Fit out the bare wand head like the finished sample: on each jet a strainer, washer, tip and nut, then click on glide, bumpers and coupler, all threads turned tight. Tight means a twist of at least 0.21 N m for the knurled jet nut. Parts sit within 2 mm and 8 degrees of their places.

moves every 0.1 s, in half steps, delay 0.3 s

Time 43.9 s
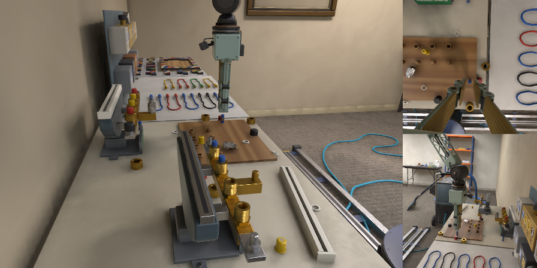C523 R527573495500600499498501600024e608405480

R500516500
R500532500
R500534500
R500520498
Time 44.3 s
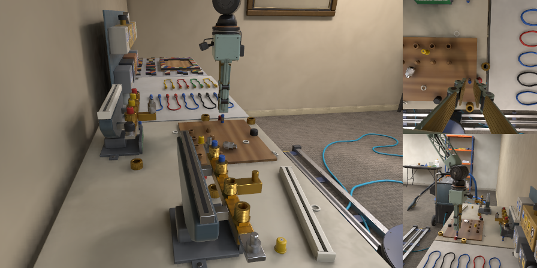C523 R526573495500600500498500600024e608405479

hold
R500502500
hold
hold
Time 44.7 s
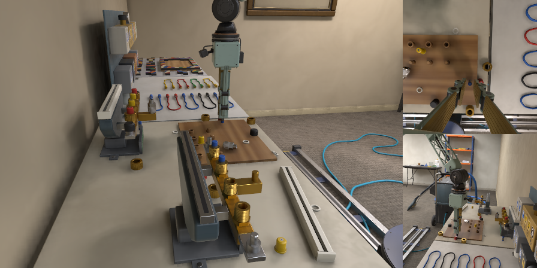C523 R527578494500600500498500600024e606409480

R500502500500500500485
hold
R500500500
hold
R500496498
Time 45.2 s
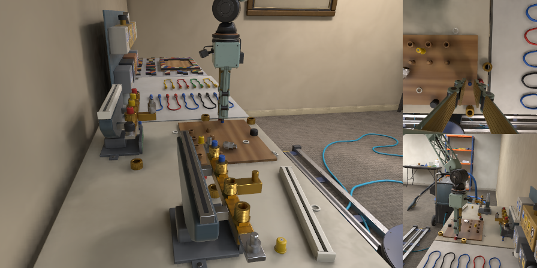C523 R527579495500600500498500600024e606409480

R500482490
R499464477
R497454448
R495458419
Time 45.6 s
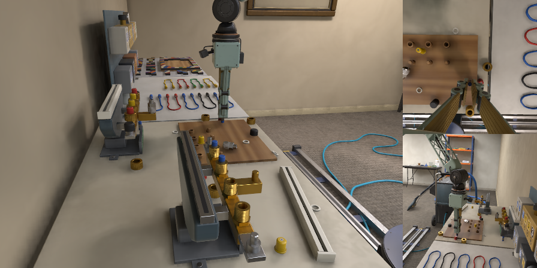C523 R527578494500600500498500600011e606408480

R492462398500498498500
R493466392500496498500
R493470392
R493470390500498500500
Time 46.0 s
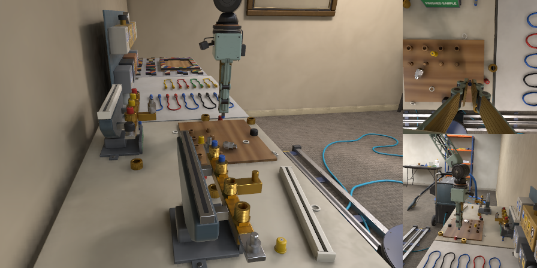C523 R526570485500600500498500600011e609402473

R493472390498498500500
R494474388498496500500
R493472392498496500500
R493470390498496500500
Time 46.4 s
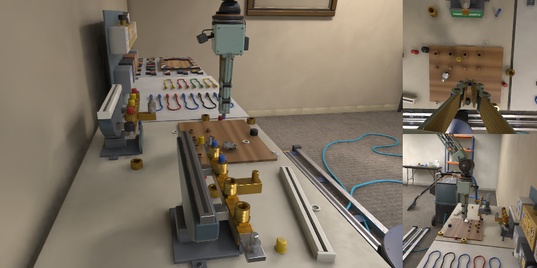C523 R524563462500600501496499600011e610398458

R493470390
R493472390498496500500
R493474392498496500500
R493472390498496500500
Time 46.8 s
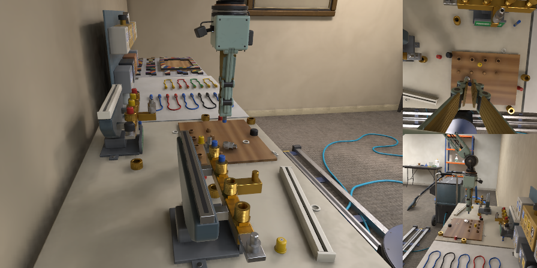C523 R523558439500600501494499600011e612395444

R493472390
R493472390498496500500
R493474390
R493472390496496499500
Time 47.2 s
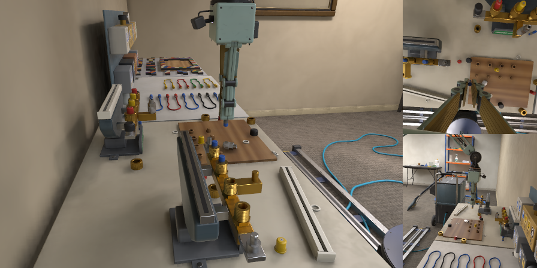C523 R522552416500600501491499600011e613395430

R493472392
R493472392498498502500
R493472390498496502500
R493474390
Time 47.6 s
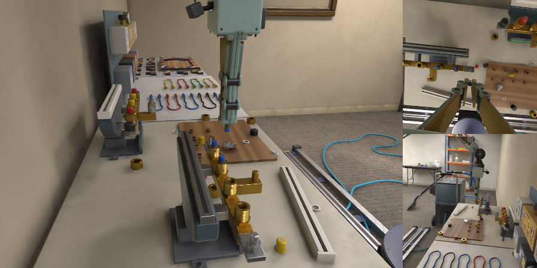C523 R520546393501600501489499599011e615396417

R493480390
R493488390498498500500
R494506407
R495528429498498502500
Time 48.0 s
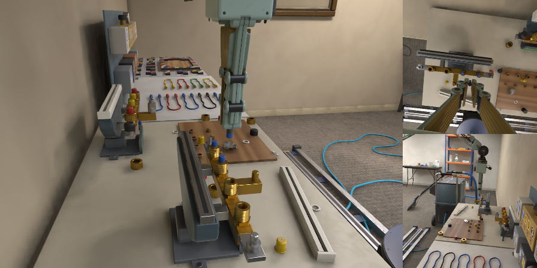C523 R519540370500600501487499599011e617400405

R497538458
R499534485
R498524500
R500518502
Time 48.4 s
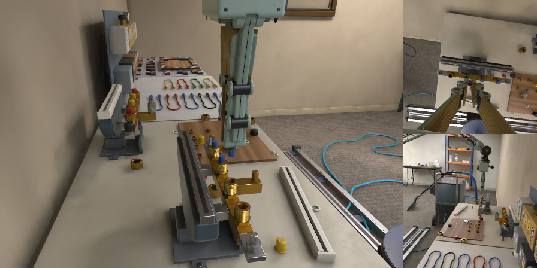C523 R518540351501600501485499599011e616409393

R500510500
R500508500
hold
hold
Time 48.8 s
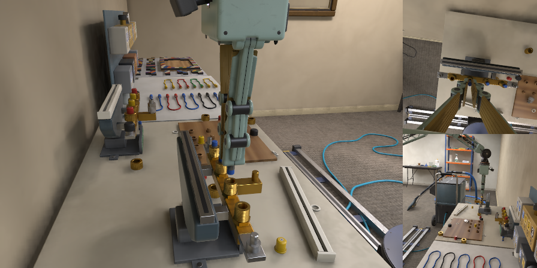C523 R517546349500600500485500599011e615412392

hold
hold
hold
R502502500
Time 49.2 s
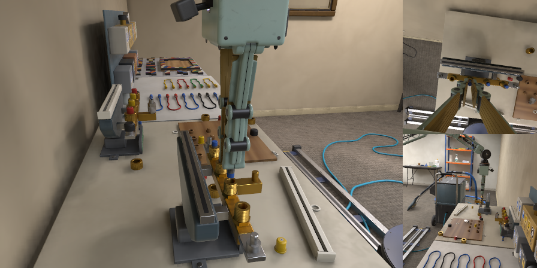C523 R517547348500600500485500599011e615412392

R502506500
R500508500
R500510500
R500510500
R500510500
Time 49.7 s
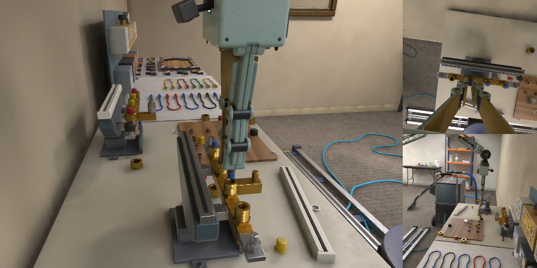C523 R518547349500600500485500599011e615412392

R500514500
R500518500
R500520500
R500518500
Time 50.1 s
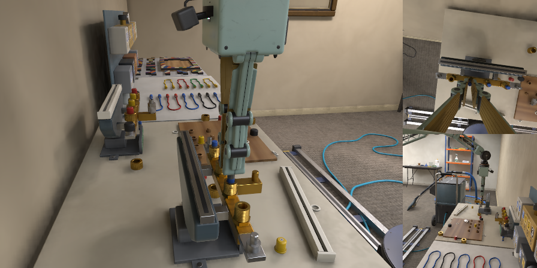C523 R518550349500600500485500599011e614413392

R500512500
hold
hold
R500500500500500500513
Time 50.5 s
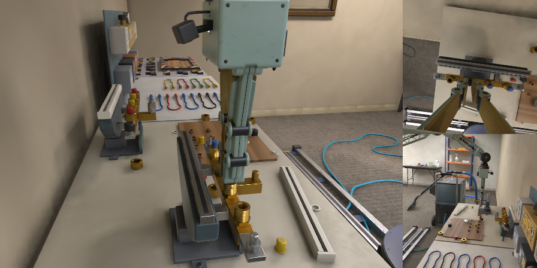C523 R518553349500600500485500599011e613415392

hold
hold
hold
R500496500
R500476502
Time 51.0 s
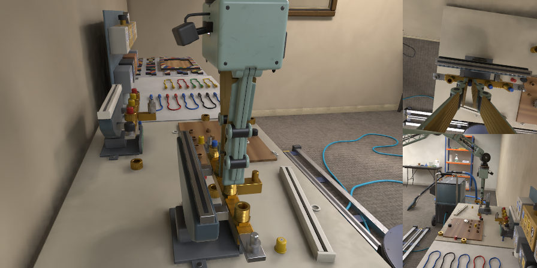C523 R518554349500600500485500599018e613416392

R499452506500500502500
R492426519502498511500
R484416535504498517500
R476428562508500520500
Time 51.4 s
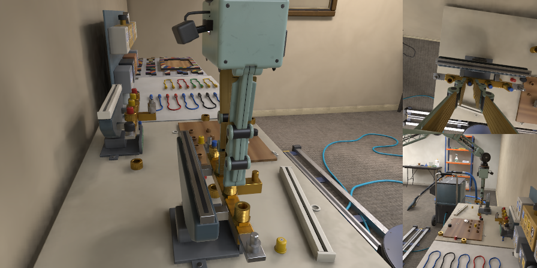C523 R518552349500600500485500599024e614415392

R469452587510502521500
R463482604512502521500
R462496608512500521500
R462508606512500521500
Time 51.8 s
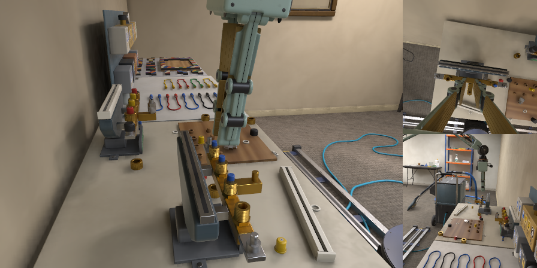C523 R515537356490599502485496599024e620400396

R462514608511498523500
R462516608509496523500
R462516608507494522500
R462516608505494522500
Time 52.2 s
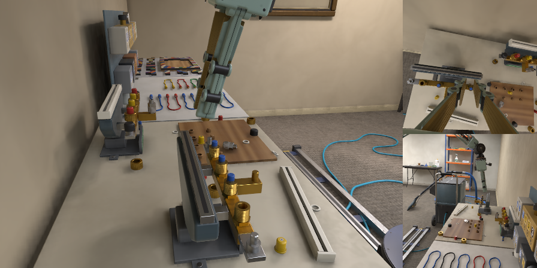C523 R507535378475597509486487598024e622392405

R464516607504494521500
R464516609500492520500
R462516608498490518500
R462516608496490518500
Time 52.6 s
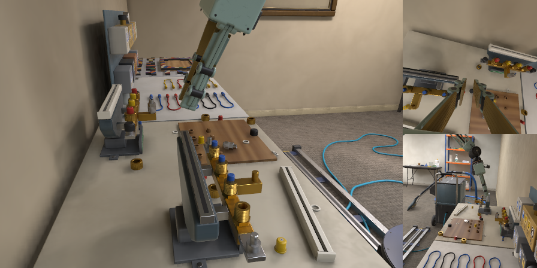C523 R499538400461591512485481597024e621388416

R462516608494490517500
R462516608493492515500
R462514608493492515500
R460514608486490515500
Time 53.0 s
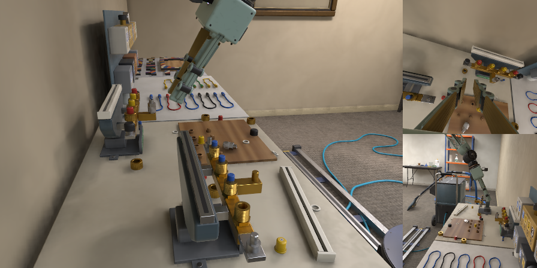C523 R491541423449585507481481596024e619387431

R459514610482488517500
R457514611482488515500
R460518608487490512500
R460522606487490512500
